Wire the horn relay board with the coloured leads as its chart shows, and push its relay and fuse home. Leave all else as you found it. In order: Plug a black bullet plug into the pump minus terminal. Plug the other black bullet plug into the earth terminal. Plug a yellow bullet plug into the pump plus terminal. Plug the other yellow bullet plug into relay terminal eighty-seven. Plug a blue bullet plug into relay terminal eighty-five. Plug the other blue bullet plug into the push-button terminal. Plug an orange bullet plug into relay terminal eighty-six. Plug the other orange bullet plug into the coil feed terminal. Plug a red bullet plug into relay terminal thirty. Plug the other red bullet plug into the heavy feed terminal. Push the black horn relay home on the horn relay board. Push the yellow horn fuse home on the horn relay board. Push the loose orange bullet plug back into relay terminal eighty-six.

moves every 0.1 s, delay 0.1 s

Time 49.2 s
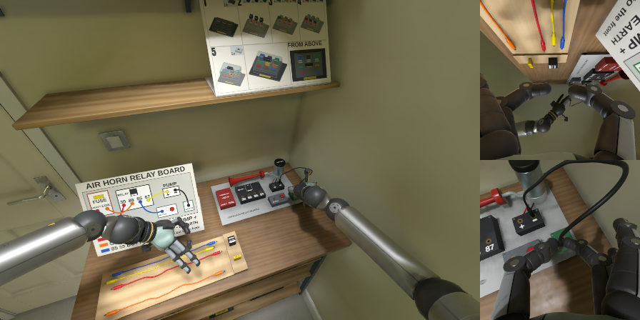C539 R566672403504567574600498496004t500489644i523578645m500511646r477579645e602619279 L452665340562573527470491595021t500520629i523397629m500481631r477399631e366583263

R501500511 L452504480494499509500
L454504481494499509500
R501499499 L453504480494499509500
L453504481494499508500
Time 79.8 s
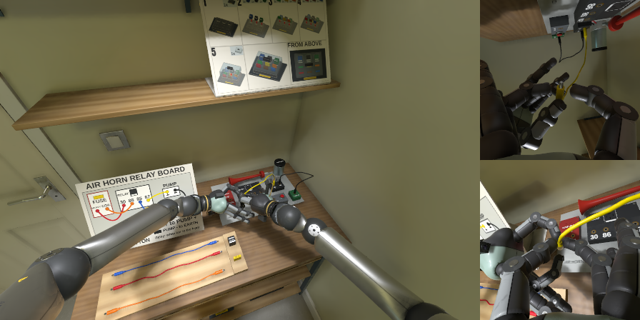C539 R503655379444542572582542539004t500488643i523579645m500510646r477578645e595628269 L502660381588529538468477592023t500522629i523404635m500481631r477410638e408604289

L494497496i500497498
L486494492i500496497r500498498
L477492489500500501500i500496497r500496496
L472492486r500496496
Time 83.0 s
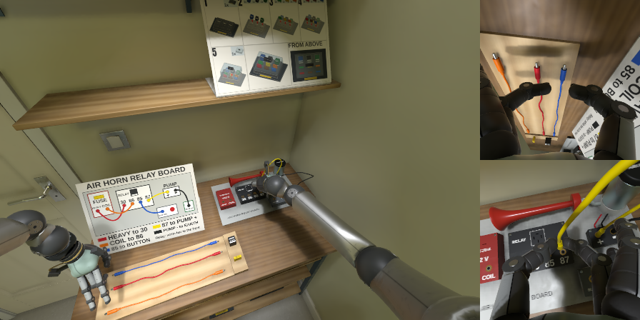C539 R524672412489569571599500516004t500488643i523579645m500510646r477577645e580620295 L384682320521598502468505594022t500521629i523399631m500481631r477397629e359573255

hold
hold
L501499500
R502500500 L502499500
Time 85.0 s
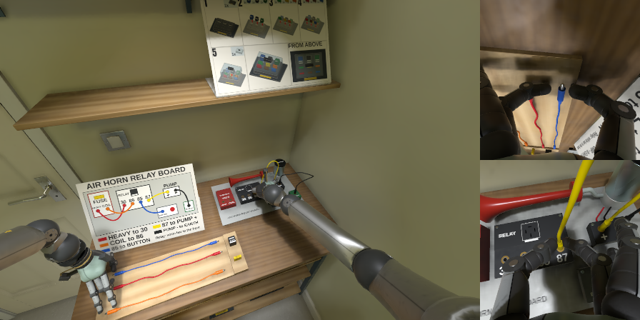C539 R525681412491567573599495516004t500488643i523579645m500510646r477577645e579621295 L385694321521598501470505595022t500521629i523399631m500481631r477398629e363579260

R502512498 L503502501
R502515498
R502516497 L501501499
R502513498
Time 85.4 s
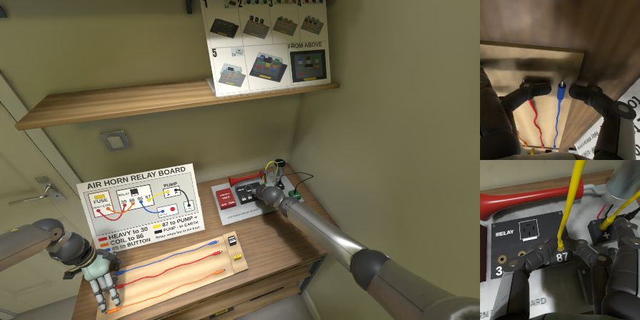C539 R525684412491567574599495516004t500489643i523579645m500510646r477577645e578622295 L387695322522598501470505595021t500521629i523399631m500481630r477398629e364580262

hold
R502507498
Re500498503
hold
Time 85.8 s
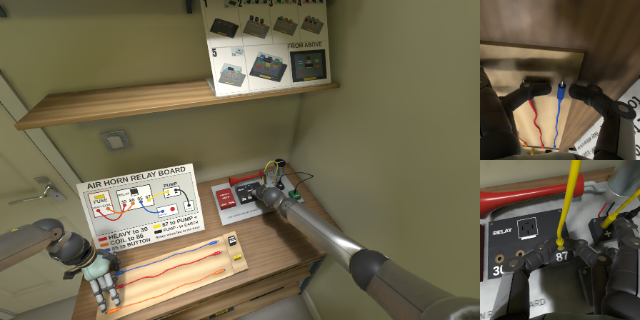C539 R525685412491567574599495516004t500489643i523579645m500510646r477577645e577622295 L387695322522598501470505595021t500520628i523399631m500482630r477398629e364579262

Lt500499501
hold
R502509498
R502511498 Lt500500501
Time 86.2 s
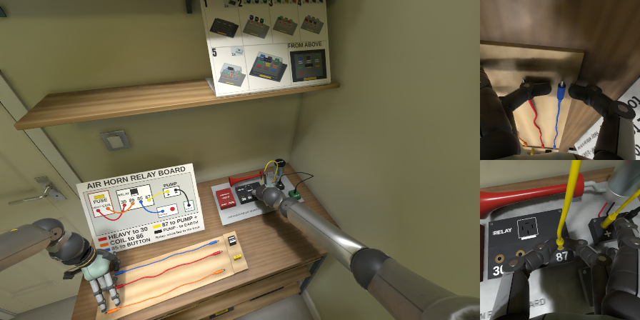C539 R525685412491567574599495516004t500489643i523579645m500510646r477577645e578621296 L387694322521598501470505595020t500520629i523399631m500482630r477398629e364579262

hold
Lm500500501
hold
hold
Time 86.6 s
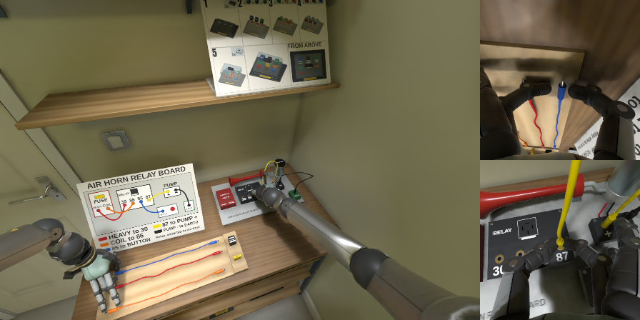C539 R525685412491566574599495516004t500489643i523579645m500510646r477577645e577621296 L387694322521598501470505595020t500520629i523399631m500482631r477398629e364580262

R501507499
R501504499
R501501499
R501499499 Lt500501501
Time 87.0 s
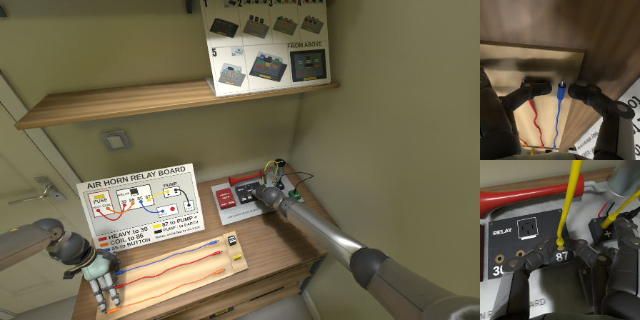C539 R525685412491567574599495516004t500489643i523579645m500510646r477577645e577621296 L386694322521598501470505595019t500519629i523399631m500482631r477398629e364579262

R501498499 Lt500502501
Lm500499500
hold
hold
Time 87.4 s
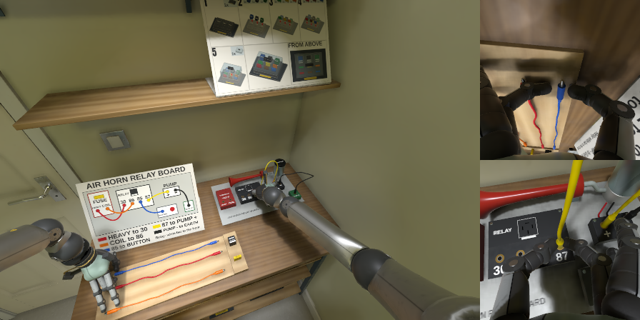C539 R525684411491568573599495516004t500488643i523579645m500510646r477577645e578621295 L386694321521598501470505595020t500519629i523399631m500482631r477398629e363579261

Lt500503501m500499499
hold
hold
hold
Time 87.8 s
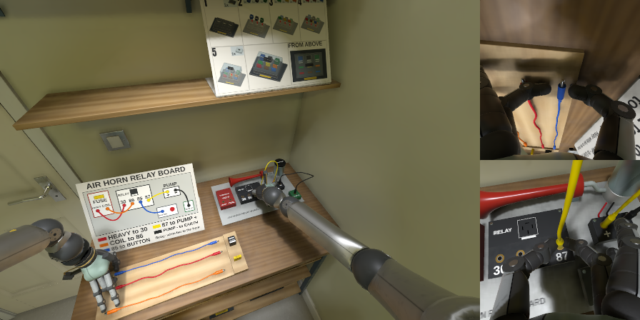C539 R525684411491568573599495516004t500488643i523579645m500510646r477577645e578621295 L387694321521598501470505595021t500520628i523399631m500481630r477398629e363579261

Lt500502502
Rt500515493m500474486 Lt500501501i500498498
R500499499t500506497m500489495 Lt500496501m500504501
R499499499t500499500m500500501
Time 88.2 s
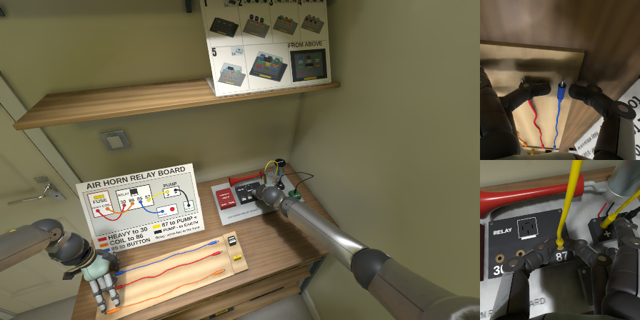C539 R525684411491568573599495516004t500488643i523579645m500510646r477577645e578621295 L387694321521598501470505595021t500520628i523399631m500481630r477398629e363579261

Rm500501500 Lt500496500m500505500
Rt500499500 Lt500497500m500505500
R501496493t500499500m500500499 Lt500497500m500505500
R502491485t500497500m500501499 Lm500505500
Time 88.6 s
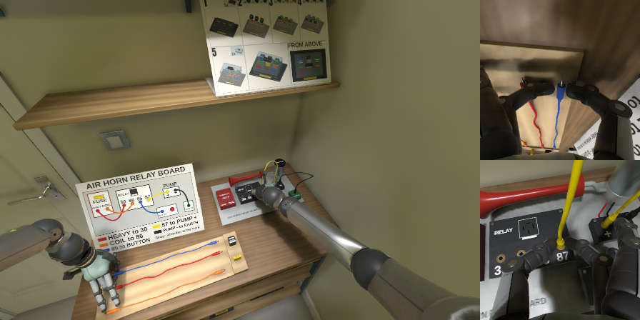C539 R524684411491568573599495516008t500487643i523579645m500513647r477577645e578621295 L387694321521598501470505595012t500516628i523400631m500486631r477398629e363579261

R504487478t500493500i500506497m500506499r500506497 Lt500497501m500505500
R505484474t500493501i500513492m500507500r500514492e520501487 Lt500497501m500505500
R502482469500499499500i500514492r500519488e522500486 Lt500501500i500498498m500502499
R495482465500497498500i500513491e520501485 Lt500499499i500501500m500504497r500504503
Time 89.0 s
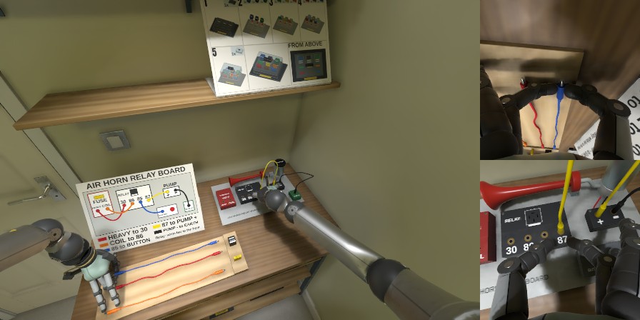C539 R526678401491568573599495516019t500481644i523586641m500518646r477585641e585623289 L387694321521598501470505595006t500514629i523400631m500490632r477398629e363579261

R481488464500494498500t500498501i500512491r500513491e511502489 Lt500499498i500504503m500505496r500506505
R468494465500491497500i500509493r500507495e502502495 Lt500496499i500505504m500506497r500506505
R461497466500490496500i500507494r500505496e495502499 Li500505504m500505498r500506505
R459498467500489496500t500499500r500502498e492503501 Lt500496499i500505504m500504499r500506505
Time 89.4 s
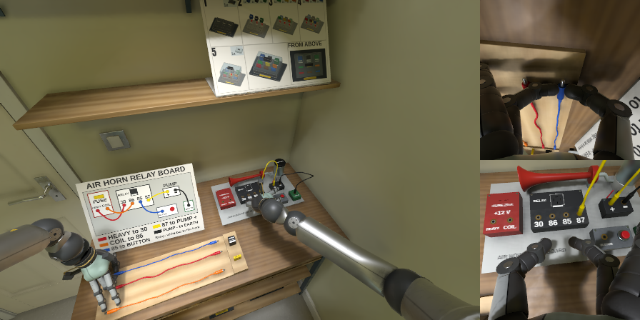C539 R515673386487568572596491526023t500479645i523601631m500520646r477601631e591623284 L386694321521598501470506595005t500515629i523403634m500492630r477403634e363579261

R459498468500489496500e491503503 Li500505504r500507505
R459499467501490496500e489503505 Lt500497498
R459498466501490496500i500502498e487502506
R460498467500489496500e486502506 Li500505504r500503502
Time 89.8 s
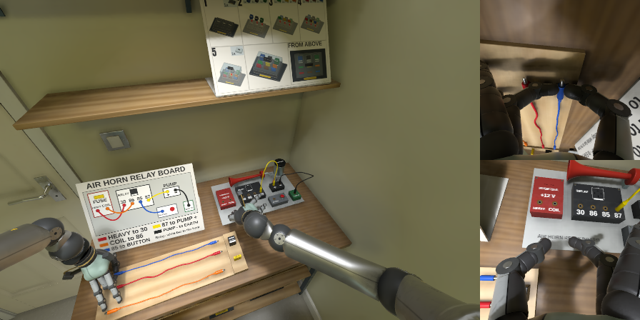C539 R496672372480568570590485541023t500479645i523598633m500520646r477602629e587624285 L386694321522598500470506595005t500514629i523404635m500491630r477410639e363579262

R459498467500489496500i500502498e483502507
R459498467500489496500i500505496e481502508
R459498466500489497500e479503508
R460498467500490497500e477503508
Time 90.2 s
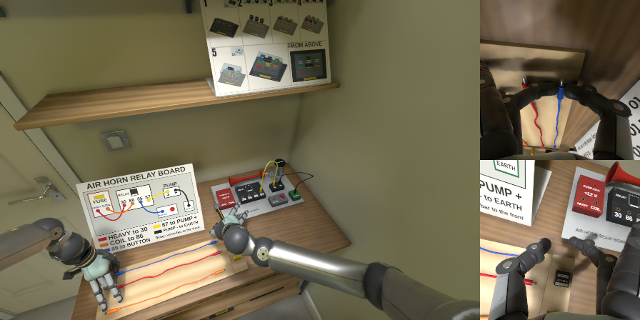C539 R478671358472570566581479556023t500478645i523598633m500520646r477602629e581625289 L387694321522598500470507595005t500514628i523404635m500491630r477413641e364579262

R460498466500490496500e474502508
R460499466500489496500i500502498e473502506
R474509467500491497500e483501504 L500499500
R492520469500494498500e496500501 L500496500
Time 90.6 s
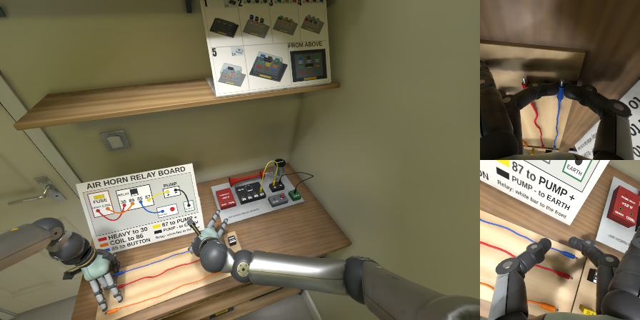C539 R460671343466571562570475567023t500478645i523601630m500520646r477602629e571625293 L387694321522598500470507595005t500514628i523404635m500491630r477413641e364579262

R504522476i500502498e503500499 L501493500
R510518484i500503497e506500498 L502491500
R509510492e505500498 L501493499
R504504497e502501498 Lt500498499i500499499m500503499r500499499
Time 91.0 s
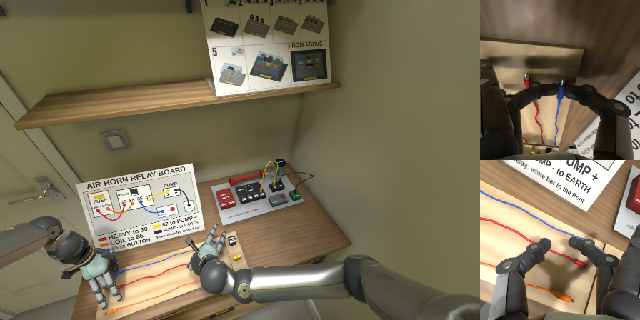C539 R461679335465572560567474570023t500478645i523600631m500520646r477602629e571625293 L387692321521598501470506595004t500514628i523408638m500491631r477413641e363578261

R501500499e500501499 Li500498498r500497498
Re499501499 L501499500i500497497
Li500499499
Li500502501r500498499
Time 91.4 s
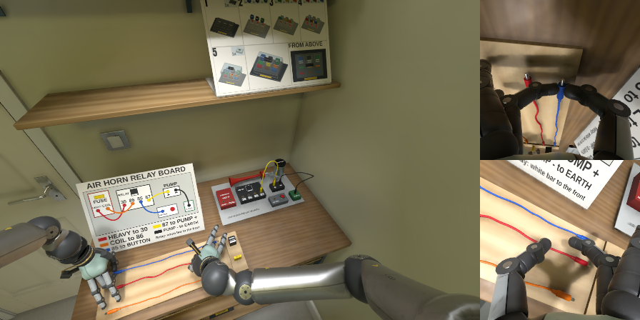C539 R462680334465572560567474570023t500478645i523601631m500520646r477602629e572625293 L387692321521598501470505595004t500514628i523407637m500491631r477411640e363578260

Rt500498500m500502500 Lr500498498
Rt500495500m500505500 L502497499t500496498i500505503m500506497r500499499
Rt500494500m500506500 L501495499i500507504r500501500
L500488499502500498500i500507504r500506503
L500479499503500495500i500507504m500507497r500507504
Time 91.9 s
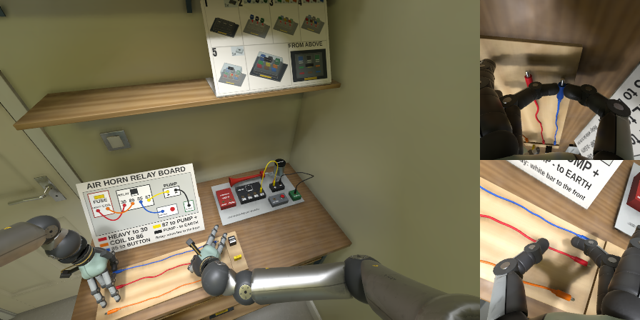C539 R462680334465572560567474570032t500474645i523601631m500524646r477602629e572625293 L387690321522598502470505595004t500514628i523413640m500492631r477410638e363577260

L500465499504500491500i500506503r500507504
L500454499505500488500i500506503r500507504
L500448498506500486500t500495497m500508495r500506503
L500447498506500485500t500494497m500509495r500505502
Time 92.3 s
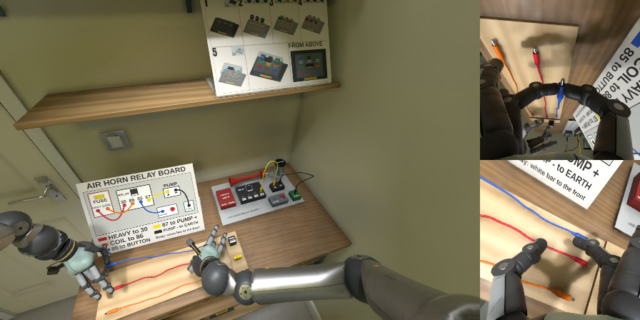C539 R462680334465572560567474570036t500472645i523601631m500526646r477602629e572625293 L387674321536593508470503595004t500514629i523420644m500492631r477418643e358572252

L502448500506500485500t500493496i500502501m500510493
L506450502506500485500t500492496m500512493
L514457503505500486500t500491495m500513491
L521462506505500488500m500514491
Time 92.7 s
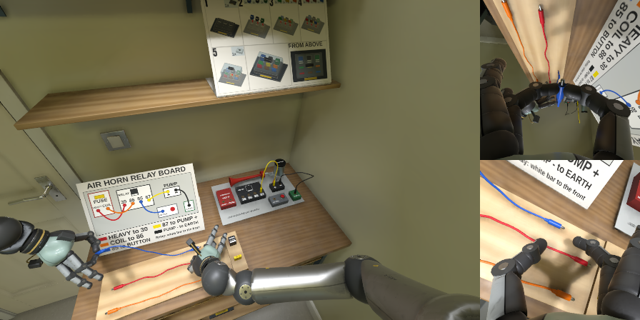C539 R462680334465572560567474570036t500472645i523601631m500526646r477602629e572625293 L389652322555582516470501595004t500513629i523422645m500492631r477422645e354565241

L526466508504500490500
L530469508504500491500t500493496m500511493r500501501
L532472509503500492500t500496498i500501501m500507496
R500499499 L534474510502500494500i500501500e501496504
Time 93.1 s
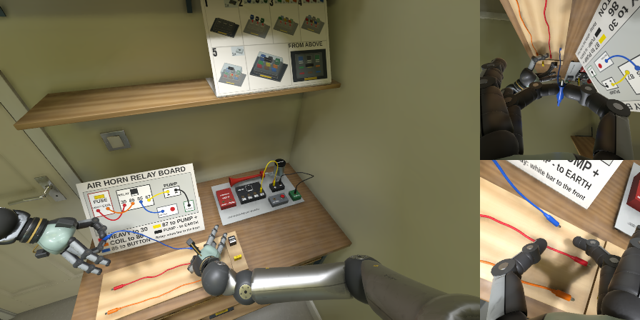C539 R462680334465572560567474570036t500472645i523601631m500526646r477602629e572625293 L401638326566572521470500595004t500513629i523422645m500492631r477422645e353563238

L533477510502500496500
L531480509m500506496
L529482507
L526483507
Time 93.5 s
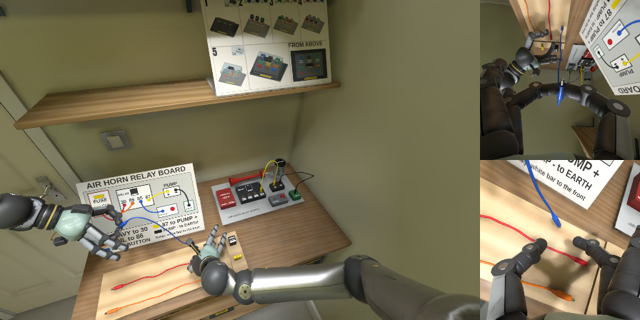C539 R462680334465572560567474570036t500472645i523601631m500526646r477602629e571625293 L414628330570568522470500595004t500513629i523423645m500492631r477423646e353562240

L523485506
L520488505
L513493503500500499500
hold
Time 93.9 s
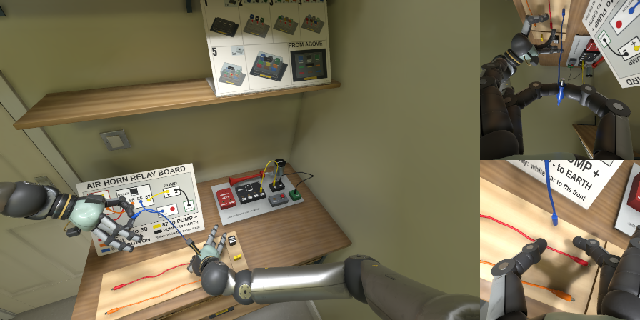C539 R462680334465572560567474570036t500472645i523601631m500526646r477602629e571625293 L423623333570568522470500595004t500513629i523423645m500492631r477423646e354562244

hold
hold
hold
hold
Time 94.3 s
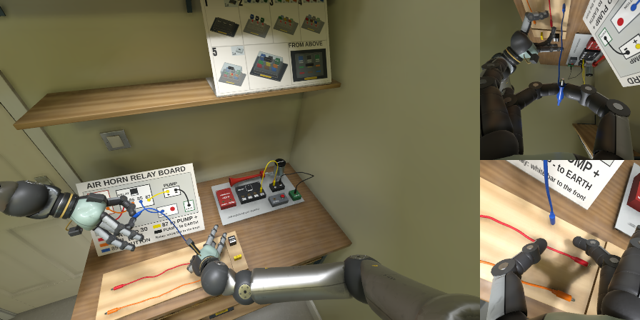C539 R462680334465572560567474570036t500472645i523601631m500526646r477602629e571625293 L424623333570568522470500595004t500513629i523423645m500492631r477423646e354562244

hold
R496504503499500504500t500502500i500502498m500498500
R489508507498500507500t500505500m500496500
R485509509498499508500
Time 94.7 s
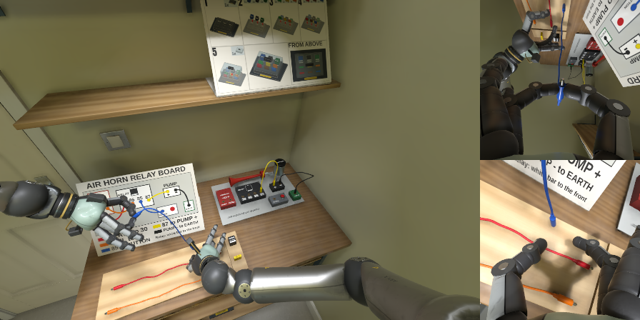C539 R461681335463571560567476570035t500472645i523601631m500526646r477602629e571625292 L424623333570568522470500595004t500513629i523423645m500492631r477423646e354562244

R484508511499499507500t500505500m500496500
R486507512t500501500m500499500e486501501
R489505510t500504499i500502498m500494499r500499501
R494501505t500501500i500503497m500499500r500501500
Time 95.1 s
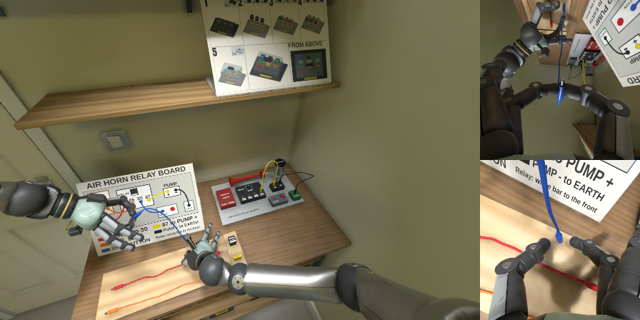C539 R454685340457569558569483571026t500477645i523600632m500521646r477602629e567628290 L423623333570568522470500595004t500513629i523423645m500492631r477423646e354562244

Rt500502500m500498500
Rt500507498i500501499m500490497r500496503 L502498498
Rt500501500i500503497m500499500r500499500
Rt500506498i500502499m500491497r500499500
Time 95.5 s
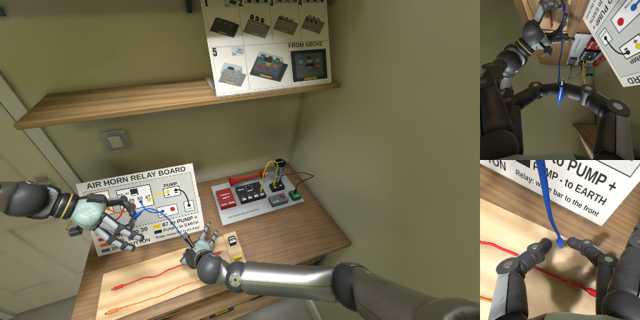C539 R452686341457569558569483571016t500481644i523599633m500515645r477599632e565628290 L424623333570568522470500595004t500513629i523423645m500492631r477423646e354562244

Rt500499501i500504496m500503502r500505496
R500499500t500502501m500499502
R500499501t500502501m500500502
Rt500503501m500497501
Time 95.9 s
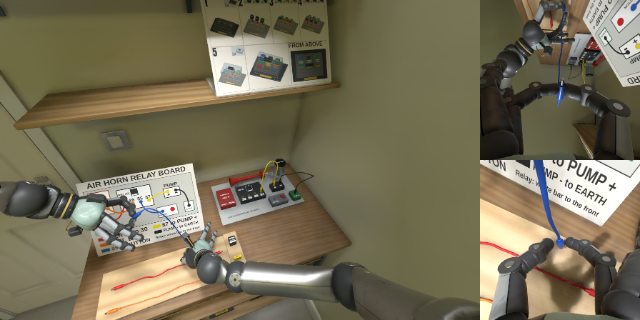C539 R452686341457569558569483571015t500482644i523602630m500515646r477600631e565628290 L424623333570568522470500595004t500513629i523423645m500492631r477423646e354562244

Rt500504500m500495500
Rt500504500m500495500
Rt500505500m500495500
Rt500503499i500500501m500494498r500501499
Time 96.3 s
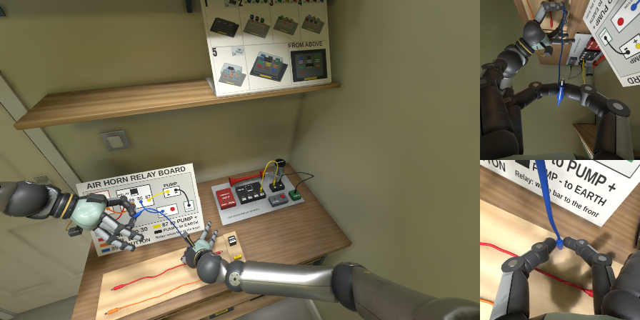C539 R452686342457569558569483571008t500486645i523602629m500512647r477602630e565628290 L424623333570568522470500595004t500513629i523423645m500492631r477423646e354562244

Rt500510495i500497503m500482491r500498501
R501499500500501500500t500517491i500494505m500472483r500495504 L502499500
R508494504500503500500t500519490i500494505m500470481r500493506 L508496502
R516487510500505501500t500519491i500494505m500470482r500494504 L516493505
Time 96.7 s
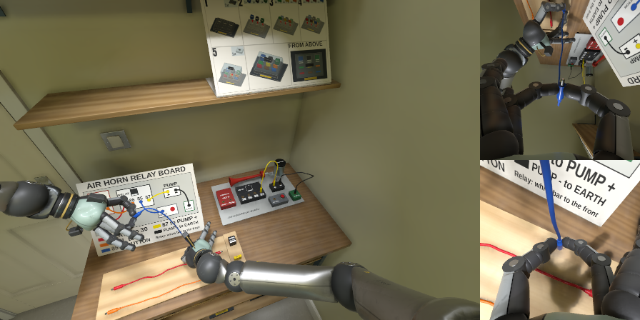C539 R452685342457569559569483570004t500488644i523599632m500510646r477596635e565628290 L424623334570568522470500595004t500513629i523423645m500492631r477423646e354562244

R526480519500509503500i500494505r500496503 L525489509501500499500
R533476524501512503500i500493505r500497502e519494504 L532487512501499498500
R538477528501513503500i500493505r500495503e520492505 L536490514501499498500
R540480531501513504500i500493504r500497502e520494502 L538494516501500498500
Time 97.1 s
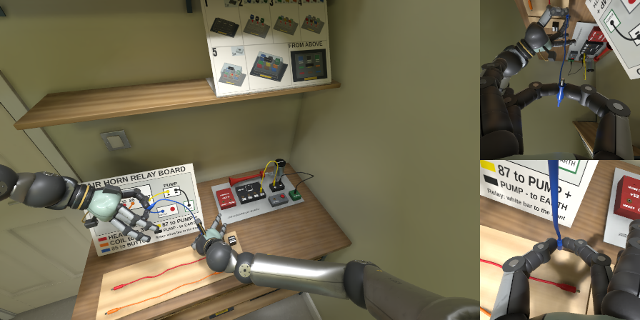C539 R464677351464567565579486559004t500488644i523592638m500510646r477591639e571626291 L435618338571566523469500595004t500513629i523423645m500492631r477423646e356563250

R541488531501513504500i500493504r500497502e519496499 L539501517501499498500
R543493533501513503500i500494503r500496502e517496498 L541506518501499498500
R543495533500512503500i500494503r500497501e515496497 L541509518501499498500t500495497i500499500m500507496
R544496533500513503500i500494503r500498501e514496497 L542510518501499498500
